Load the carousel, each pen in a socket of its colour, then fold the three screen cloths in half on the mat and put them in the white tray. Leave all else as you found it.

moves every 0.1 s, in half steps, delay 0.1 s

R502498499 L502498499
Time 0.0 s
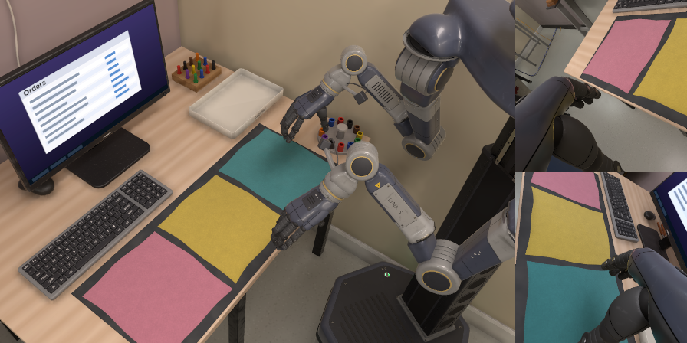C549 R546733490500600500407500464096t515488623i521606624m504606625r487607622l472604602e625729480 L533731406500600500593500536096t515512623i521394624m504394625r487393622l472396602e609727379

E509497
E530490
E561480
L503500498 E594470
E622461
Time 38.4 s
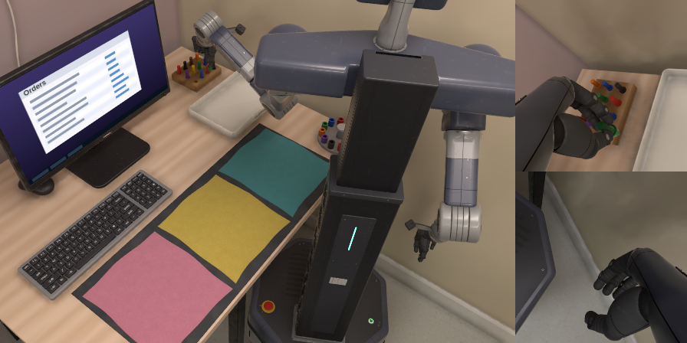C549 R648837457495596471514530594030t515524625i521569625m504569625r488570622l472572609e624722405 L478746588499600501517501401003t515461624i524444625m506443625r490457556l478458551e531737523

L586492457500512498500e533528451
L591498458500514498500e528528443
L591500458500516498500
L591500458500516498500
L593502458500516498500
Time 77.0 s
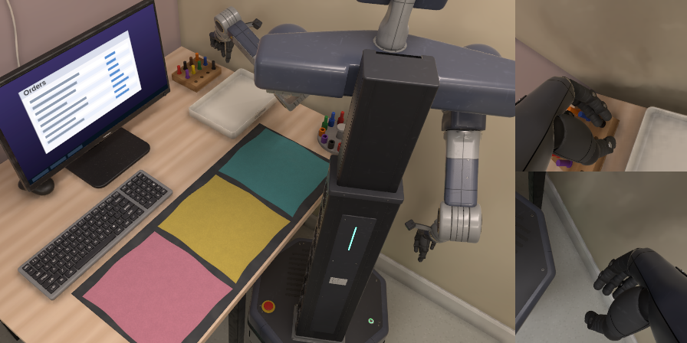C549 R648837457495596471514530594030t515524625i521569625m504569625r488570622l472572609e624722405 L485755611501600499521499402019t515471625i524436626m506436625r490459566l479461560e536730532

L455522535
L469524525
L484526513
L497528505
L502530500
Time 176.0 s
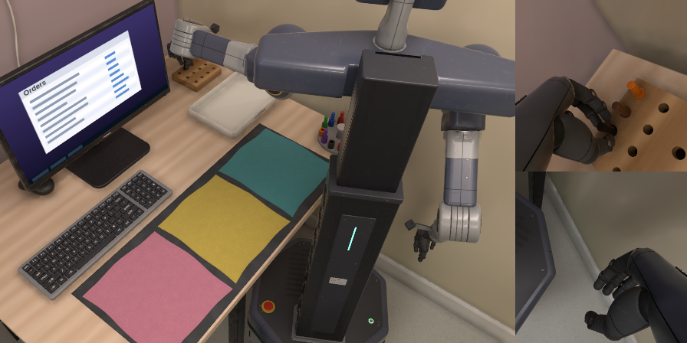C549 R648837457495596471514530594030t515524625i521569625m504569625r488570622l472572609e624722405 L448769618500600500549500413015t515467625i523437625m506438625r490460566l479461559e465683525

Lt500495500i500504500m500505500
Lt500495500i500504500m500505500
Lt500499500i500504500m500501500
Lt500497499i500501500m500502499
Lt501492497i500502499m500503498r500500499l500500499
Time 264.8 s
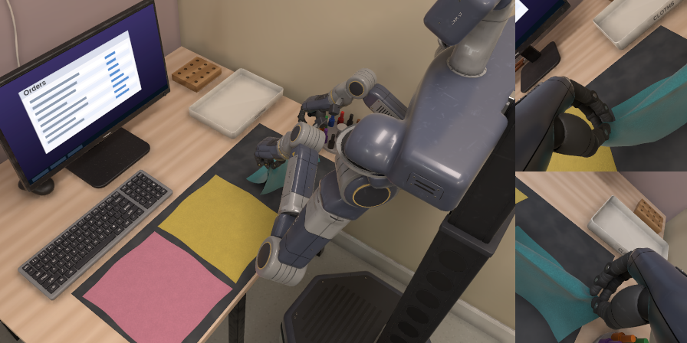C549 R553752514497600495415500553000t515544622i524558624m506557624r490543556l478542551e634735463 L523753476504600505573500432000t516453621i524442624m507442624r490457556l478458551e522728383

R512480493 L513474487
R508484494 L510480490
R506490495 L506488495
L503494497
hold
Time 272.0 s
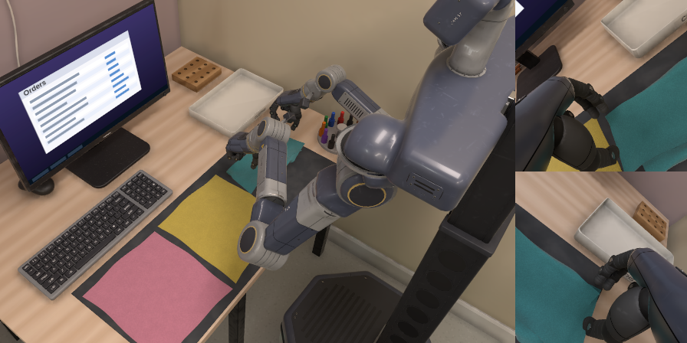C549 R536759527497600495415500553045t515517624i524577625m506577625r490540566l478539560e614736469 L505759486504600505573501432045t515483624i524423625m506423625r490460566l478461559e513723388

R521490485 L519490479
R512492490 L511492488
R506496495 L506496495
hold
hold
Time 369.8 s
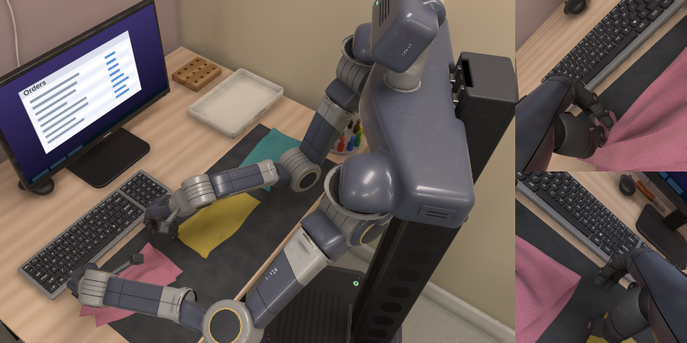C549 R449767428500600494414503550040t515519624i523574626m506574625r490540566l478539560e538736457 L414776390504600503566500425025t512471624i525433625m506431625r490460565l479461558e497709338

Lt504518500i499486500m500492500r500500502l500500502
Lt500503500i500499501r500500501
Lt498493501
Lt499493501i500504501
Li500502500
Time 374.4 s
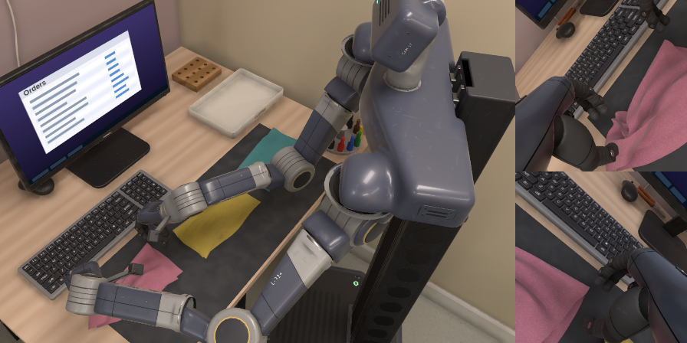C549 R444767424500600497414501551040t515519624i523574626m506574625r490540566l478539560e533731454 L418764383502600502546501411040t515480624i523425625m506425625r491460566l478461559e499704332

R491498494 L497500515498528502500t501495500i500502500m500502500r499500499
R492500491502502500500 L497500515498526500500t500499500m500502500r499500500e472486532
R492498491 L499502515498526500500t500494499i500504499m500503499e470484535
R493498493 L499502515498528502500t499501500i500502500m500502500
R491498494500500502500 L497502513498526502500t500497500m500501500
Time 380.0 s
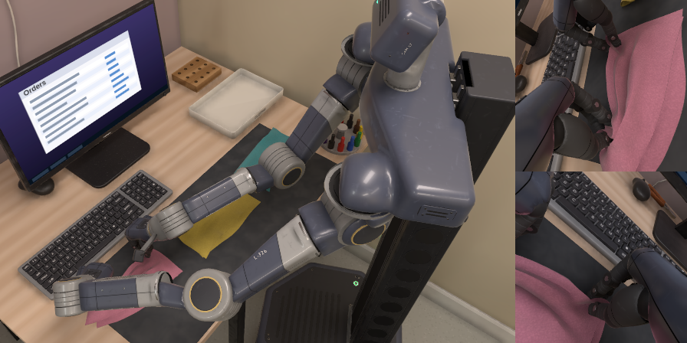C549 R436778420500600500415500553000t514536626i525549625m508551625r490540562l479539556e526724449 L416778389490599501492500400000t513464625i526452625m507449626r490460559l479460553e488705351

Rr500500497 Lt506468486i493512494m497516491l500499498
Rr500501497l500500498 Lt506468486i495514493r500499498
Rl500500498 Lr500499499l500499499
Rr500501497l500500498 Lr500498499
Rl500501498 Li496516493
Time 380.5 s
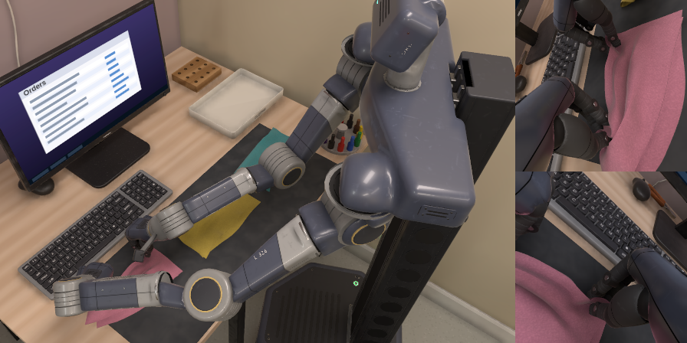C549 R436778420500600500415500553000t513537626i525549625m504551626r490541558l479540553e526724449 L417778389490600501492500400000t512463625i522450625m507449626r490459556l478459551e488705351

Rr500501498
R502498502
R502496502r500502499l500501499 L502496502
R502492502 L502492500
R502488502 L502488500
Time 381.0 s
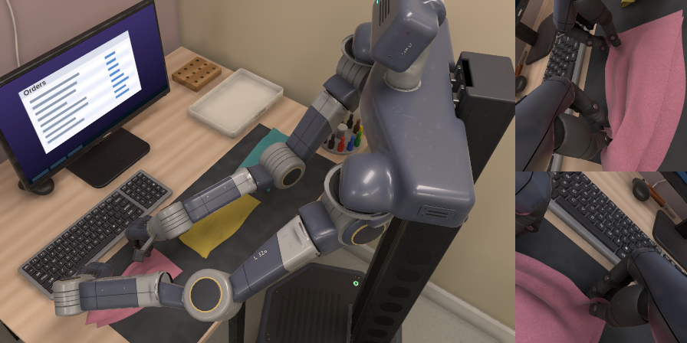C549 R436778420500600500415500553000t513537626i525549625m504551626r490542556l478541551e526724449 L417778389490600500492500400000t512464625i524452625m507449626r490457556l478458551e488705351

R502484502 L502484500
R502484502 L502482500
R502484502 L502482500
R502484502 L502484500
R502486502 L502486500
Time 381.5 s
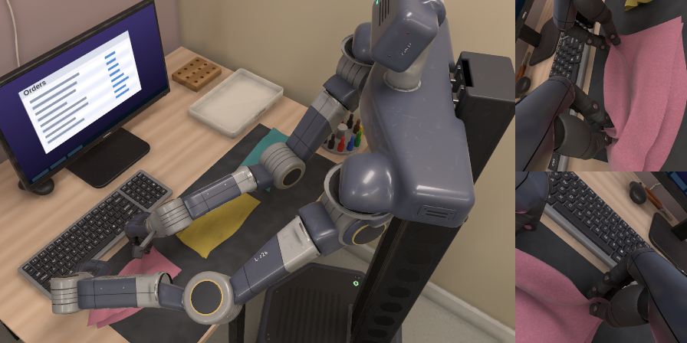C549 R436774420500600500415500553000t513537626i525549625m504551625r490543556l478542551e526724449 L416774389490599501492500400000t512464625i524452625m507449626r490457556l478458551e488704349

R502492502 L502490502
R502494502 L502492502
hold
hold
hold
R502496502 L502496500500496498500e496492501
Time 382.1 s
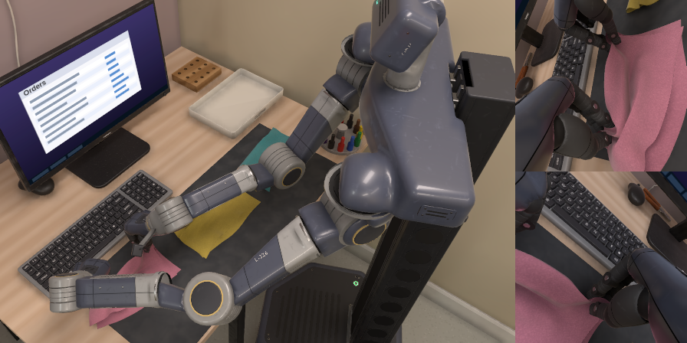C549 R436773420500600500415500553000t513537626i525549625m504551625r490543556l478542551e526724449 L416772389490599501492500400000t512464625i524452625m507449626r490457556l478458551e488704349

R502492502 L500494498500492498500e497492496
R504486499498502502500 L497490495502484498500e500496492
R506480499498504502500 L494488491501478496500
R508480498 L494488489501474494500
R506478499498504500500 L492486491501474496500
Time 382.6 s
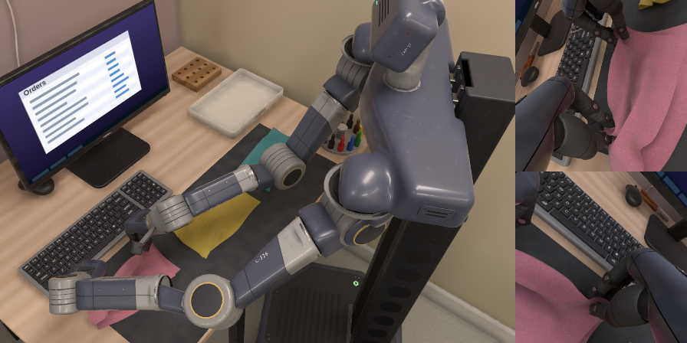C549 R437769420499600499416499554000t513537626i525549625m504551625r490543556l478542551e526724449 L414771387493600500505500400000t512464625i524452625m507449626r490457556l478458551e489702346

R506478499498504500500 L492486489501474496500
R508478498498504500500 L492486489501474494500
R508478498 L492486489501472494500
R508478498500502500500 L492484489501472496500
R508478498500502502500 L494484489501474496500i495514494
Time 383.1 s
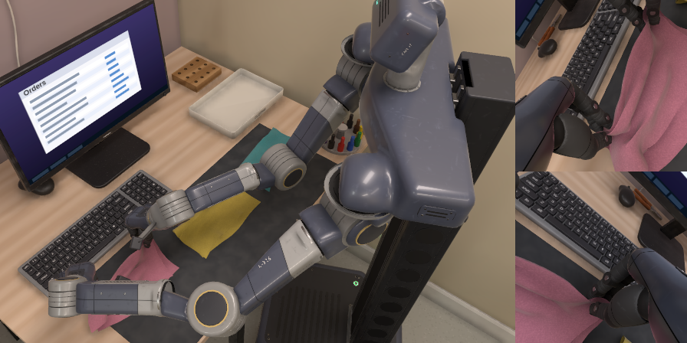C549 R438765419499600498418500557000t513537625i525549625m504551625r490543556l478542551e526724449 L412768384499600500528500404000t512464625i524452625m507449626r490457556l478458551e491702342

R508478498498502502500e504498491 L494484489501474496500
R508480498498502500500 L496482491502474498500
R508480498500504500500 L498478488500476498500
R508478498 L500476488500476498500i494511495
R508478498498502500500 L502476487502476500500e513488473
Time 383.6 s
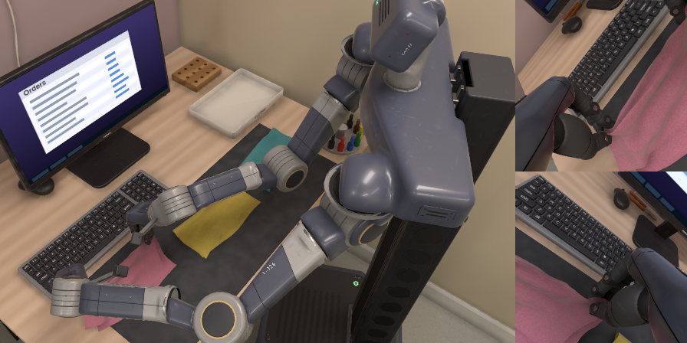C549 R439759418498600497419500559000t513537625i525549625m504551625r490543556l478542551e527723447 L410763381502600501551500414000t512464625i525454624m507449626r490457556l478458551e493701337

R508480500498502500500 L504476489502476500500
R508478500 L502474487502476500500
R510478500498502500500 L502474487500476500500
R510480500 L502474487500476500500
R510480500500502500500 L501474485500478500500
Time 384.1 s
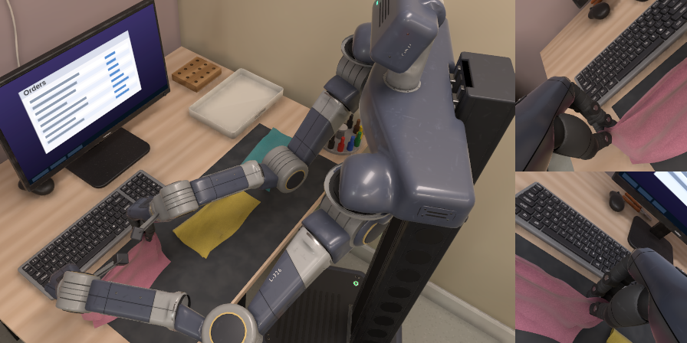C549 R441753417497600496420500560000t513537625i525549625m504551625r490543556l478542551e527723446 L410757378502600503569501428000t512464625i526453625m507449626r490457556l478458551e498698330

R510480500 L501474485500482500500
R510480500 L503474487500488500500
R510480500 L508476488500494500500
R510482500 L508474488
R510482500 L508474490
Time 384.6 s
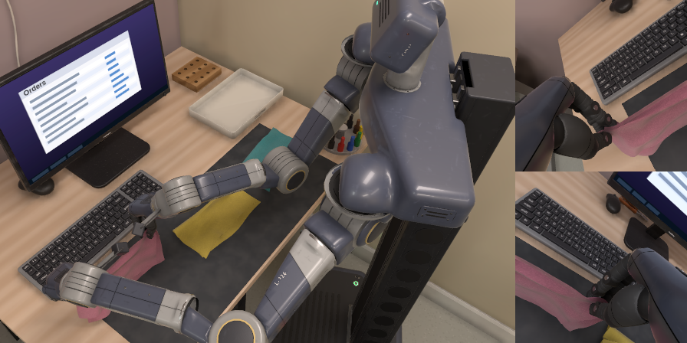C549 R442748415497600496421500561000t513537625i525549625m504551625r490543556l478542551e527722444 L411750375502600504579501439000t512464625i526453625m507449626r490457556l478458551e501695324

R510480500 L508474490e502482491
R510480500 L508474490
R510480500 L508474490
R510482500 L508476490
R509488502 L506480491
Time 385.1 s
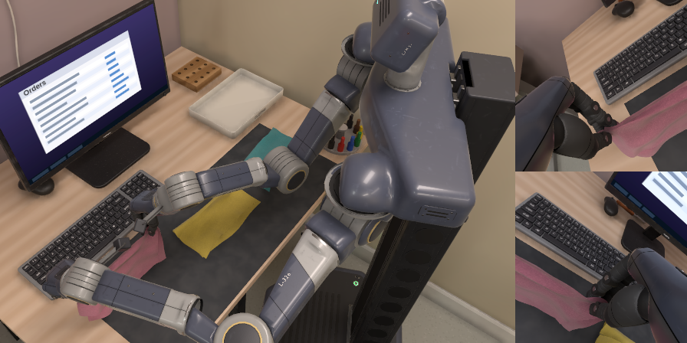C549 R444742414497600496421500561000t513537625i525549625m504551625r490543556l478542551e527720443 L414744374502600504579501439000t512464625i526453625m507449626r490457556l478458551e503691321

R507492503 L503486493
hold
hold
hold
hold
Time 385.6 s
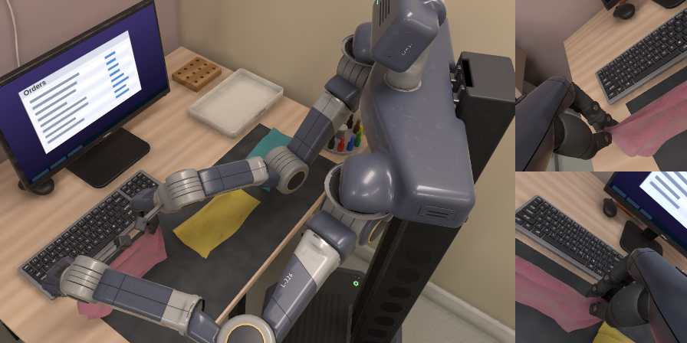C549 R445741413497600496421500561000t513537625i525549625m504551625r490543556l478542551e527720443 L414742373502600504579501439000t512464625i526453625m507449626r490457556l478458551e503690321

hold
hold
hold
hold
hold
R506496509 L504494501
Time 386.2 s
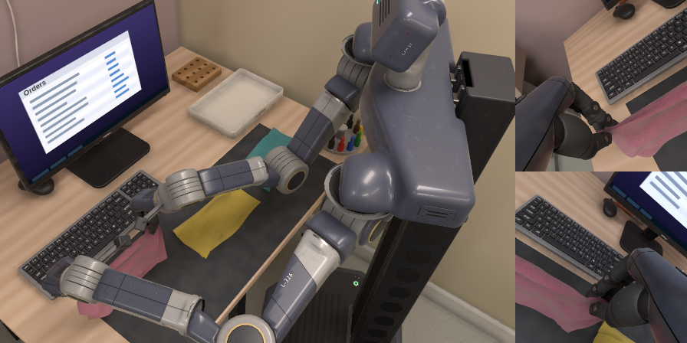C549 R445741413497600496421500561000t513537626i525549625m504551625r490543556l478542551e527720443 L414742373502600504579501439000t512464625i526453625m507449626r490457556l478458551e503690321

R509490514502500502500 L509488506
R514484520502498502500 L515480511498498500500
R517476525500496500500 L520472518
R521472532 L523470524500496498500
R522474536500496498500 L526472527
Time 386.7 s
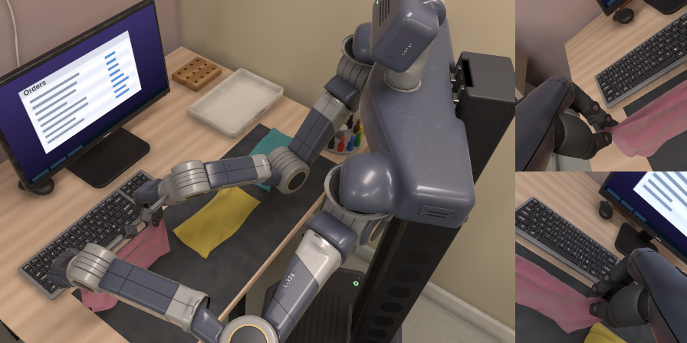C549 R447736417496600496420499559000t513537625i525549625m504551625r490543556l478542551e528722444 L418737377502600504580501440000t512464625i526453625m507449626r490457556l478458551e504688320

R525480542500496498500 L532476534498496500500e501478494
R529486549500494500500 L537482541498496500500e501478494
R532492557500494500500 L542490546500494500500e498484498
R536496564502494498500 L545496552500492500500
R536498566502492500500 L546498556500492500500
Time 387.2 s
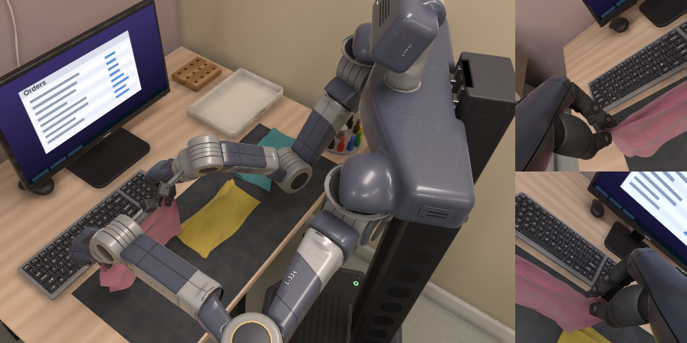C549 R455732431497600496416500555000t513537625i525549625m504551625r490543556l478542551e532730451 L428733389502600504584500446000t512464625i526453625m507449626r490457556l478458551e504683318

R536500566500492500500 L546498556500494498500
R536500564500492500500 L546498556500494498500
R536500564500492500500 L548500555498492500500e482492514
R536500566500492498500 L548500555498492500500e479490517
R536500566502492498500 L548498555500492500500e478498521
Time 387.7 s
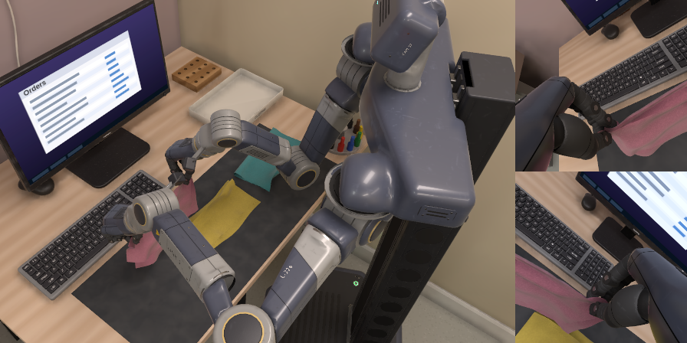C549 R464732447497600495413500549000t513537625i525549625m504551625r490543556l478542551e538736459 L440733403502600504587500451000t512464625i526453625m507449626r490457556l478458551e502681320

R536500564502492500500 L548500555500494500500e473500528
R536500564500492500500 L548500555498494498500
R536500566500492500500 L546500556498492498500
R534498567500492500500 L546500556500492500500
R534498565500492500500 L548500555500492500500
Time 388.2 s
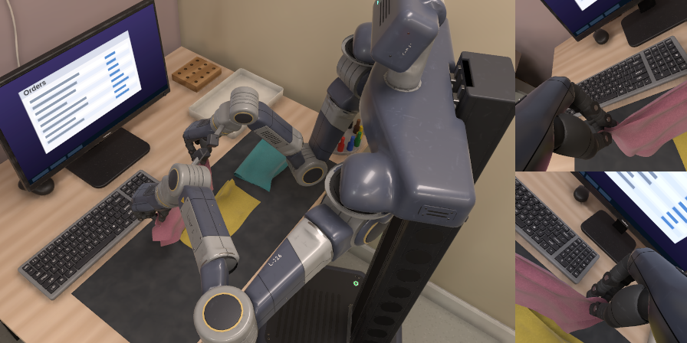C549 R473732464497600495409500542000t513537625i525549625m504551625r490543556l478542551e545741467 L452733419502600505591500458000t512464625i526453625m507449626r490457556l478458551e494681327

R536500564500492500500 L549500557498492500500e461500551
R536500566500492500500 L547498558498492500500e460498563
R534500566500492500500 L546498556498492500500e464504563
R534500565500494500500 L548500555498492500500e465506570
R536500564500494500500 L548500555498492500500e468506572
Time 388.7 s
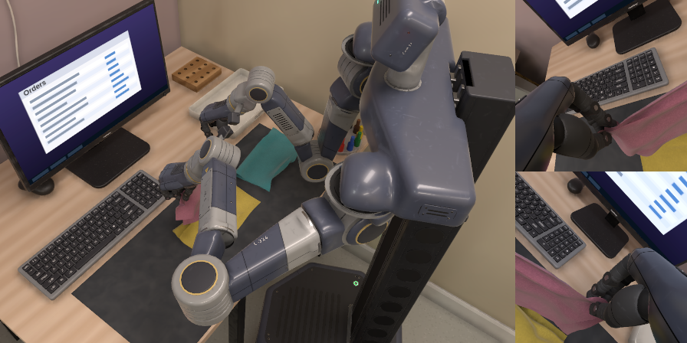C549 R482733481498600495406500535000t513537625i525549625m504551625r490543556l478542551e552744473 L465733434501600505594500465000t512464625i526453625m507449626r490457556l478458551e485682342

R536500564500492500500 L549500557500494500500e473504577
R534498565500492500500 L549500557500492498500e476502581
R534500565502492500500 L548500555498492498500
R533500563500492500500 L548500555498492500500
R533498563500492500500 L548500555498492500500
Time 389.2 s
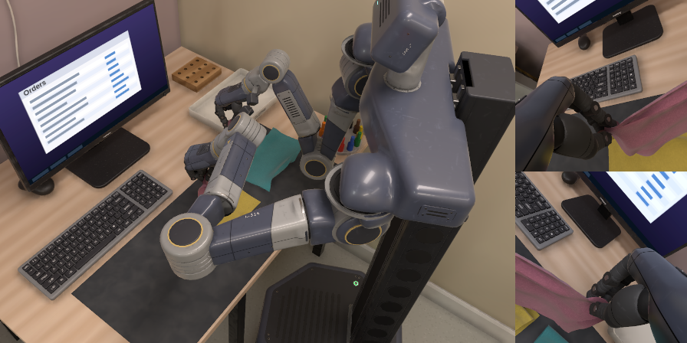C549 R492733498498600495404500528000t513537625i525549625m504551625r490543556l478542551e555746476 L478733450502600505596500472000t512464625i526453625m507449626r490457556l478458551e478684363

R535498562500492500500 L548500555498494500500
R533498561500492500500 L548500553498494500500e503502583
R530500557500494500500 L545500548500492500500e508498578
R521498543500496500500 L534500536
R514498528 L523500522498498500500
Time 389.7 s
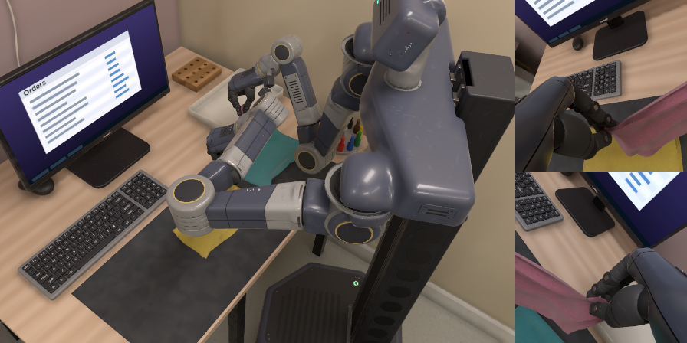C549 R500733514499600495402500521000t513537625i525549625m504550625r490543556l478542551e553745480 L490733465501600505598500479000t512464625i526453625m507449626r490457556l478458551e478685387

R507498513500498502500 L511500506
hold
L501500496
hold
hold
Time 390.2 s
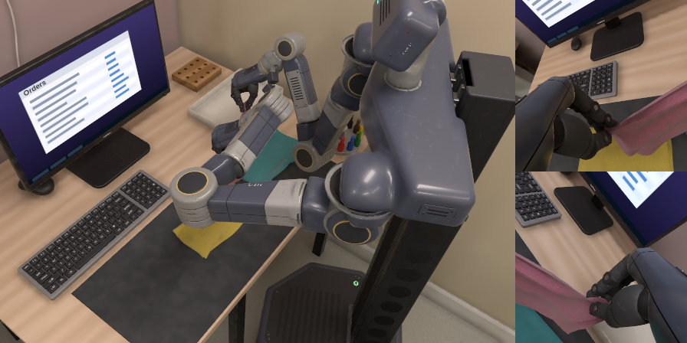C549 R502733516498600495402499520000t513537625i525549625m504550625r490543556l478542551e552745481 L491733467501600505598500480000t512464625i526453625m507449626r490457556l478458551e479685392

hold
B500500499
B501497492
B503492478
R499500504500500500500 B504486462
B505481449
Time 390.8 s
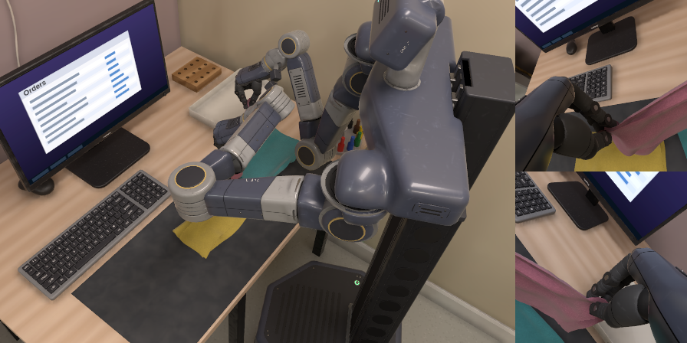C549 R506732521498600495403499525000t513537625i525549625m504550625r490543556l478542551e553745484 L493733473501600505597501475000t512464625i526453625m507449626r490457556l478458551e477685396

B506477440
B507475433
B507475431
B506476433
B506477438
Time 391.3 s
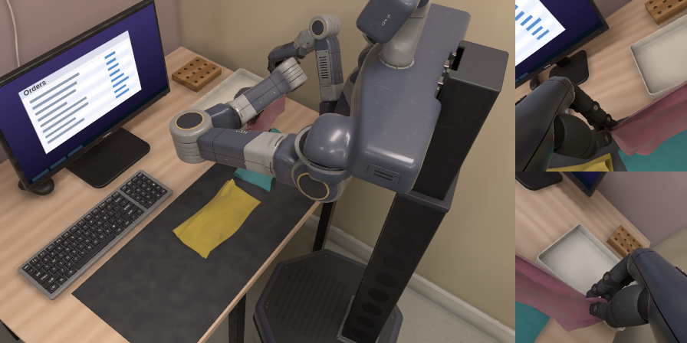C549 R532733551497600495412500547000t513537625i525549625m504550625r490543556l478542551e568745501 L508733507502600504588500453000t512464625i526453625m507449626r490457556l478458551e474685434

B505480447
B504485459
B503491474
B501496489
hold
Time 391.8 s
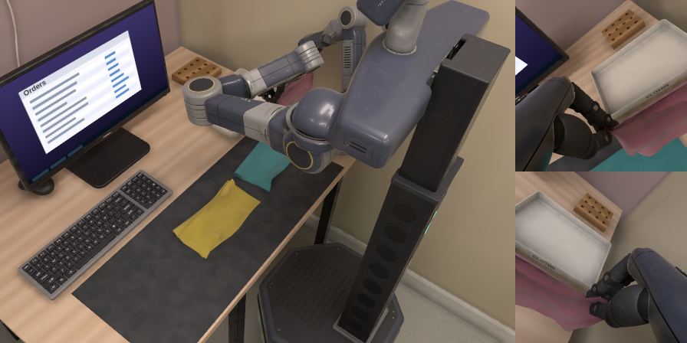C549 R553733566496600496420500560000t513537625i525549625m504550625r490543556l478542551e582745513 L522733527503600504580500439000t512464625i526453625m507449626r490457556l478458551e478685463

hold
hold
hold
R502500499500500500500 L502500499500500500500
R500498497
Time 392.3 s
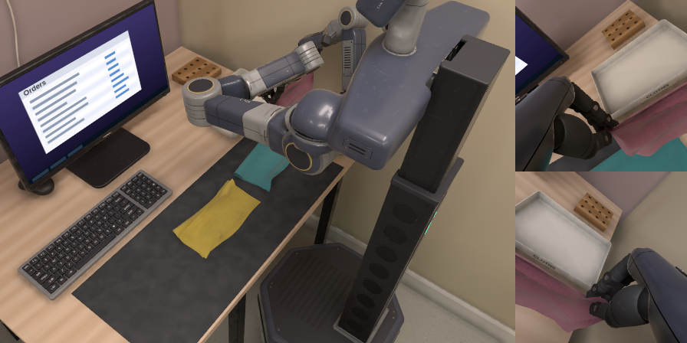C549 R552733565497600496420500560000t513537625i525549625m504550625r490543556l478542551e582745512 L522733526503600505580501440000t512464625i526453625m507449626r490457556l478458551e478685463

hold
hold
hold
hold
hold
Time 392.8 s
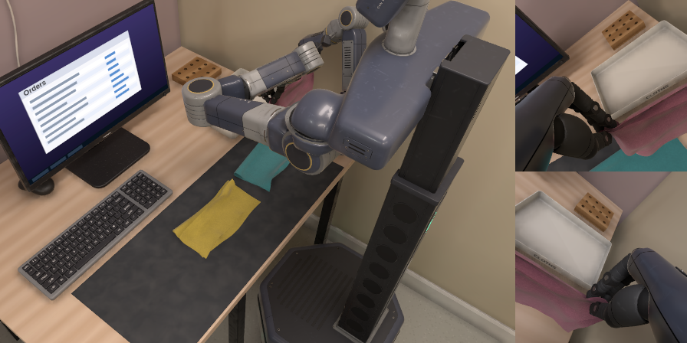C549 R552733565497600496420500560000t513537625i525549625m504550625r490543556l478542551e582745512 L522733526503600505580501440000t512464625i526453625m507449626r490457556l478458551e478685463

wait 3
R494502505500502500500 L494502499
R487508510 L486506505498502501500
R478514517 L477514513497502500500
R468518524499502498500 L469520519
R463522528 L464524522496500498500
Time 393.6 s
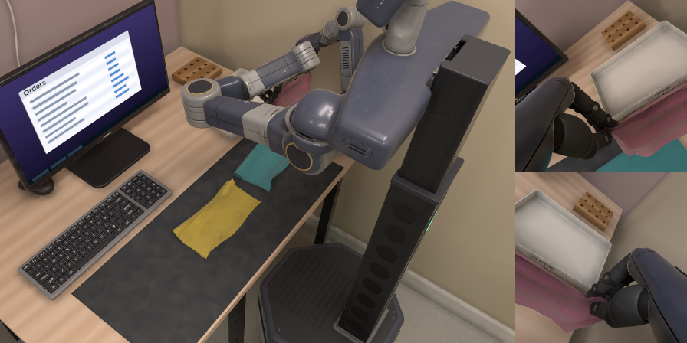C549 R550735567497600496420500561000t513537625i525549625m504550625r490543556l478542551e582745512 L520734528503600504579500439000t512464625i526453625m507449626r490457556l478458551e477686462

R463524528499500498500 L463526523e490502487
R463524528499500498500 L463524523499502498500
R461522527499500498500 L463524523499502498500
R461522527 L461526522498500497500
R462522529499500498500 L461524522
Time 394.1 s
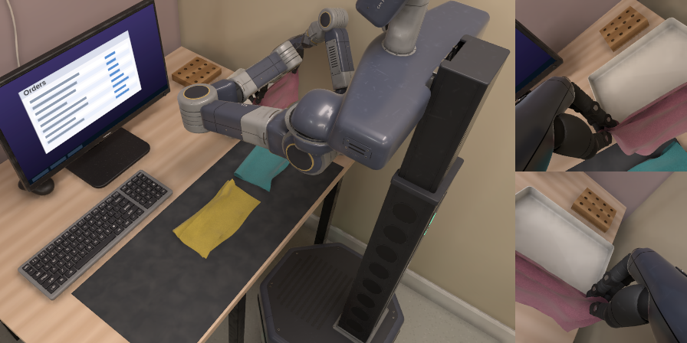C549 R539742575500600494420504560000t513537625i525549625m504550625r490543556l478542551e579744514 L509742536506600502579497439000t512464625i526453625m507449626r490457556l478458551e475688459

R463520528 L463522523499500498500
R465520527500502497500 L464522522496500498500e502506499
R467518525 L467520520e501500502
R468514524499500498500 L470516517499502498500
R469514521 L470514517498502497500
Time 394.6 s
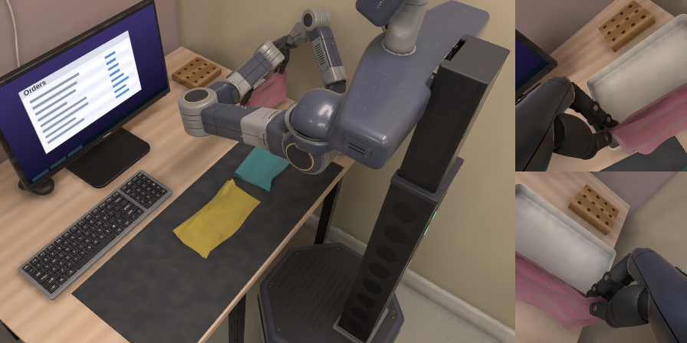C549 R531747581502600492421506561000t513537625i525549625m504550625r490543556l478542551e575742517 L500747542508600501580494440000t512464625i526453625m507449626r490457556l478458551e476689459

R471514522499500498500 L469516519
R470512523 L470516517497500500500
R470512523499502498500 L470516517496500498500
R471514522499502498500 L472516516498500497500
R476514518500500497500 L475516514
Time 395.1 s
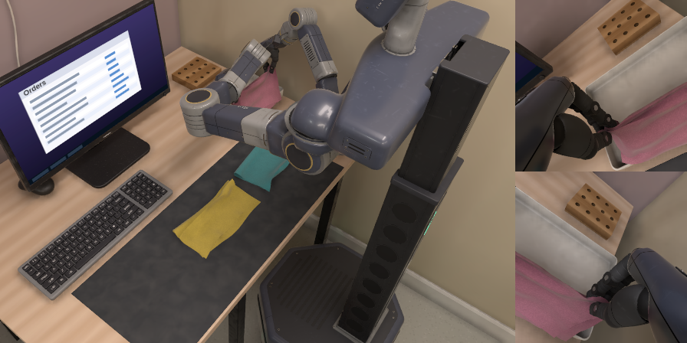C549 R522752588504599490421510560000t513537625i525549625m504550625r490543556l478542551e570739521 L492752549510599498579491440000t512464625i526453625m507449626r490457556l478458551e478691461

R486508511 L485510506499500498500
hold
R497498500 L499500496
hold
R497500502 L498502497
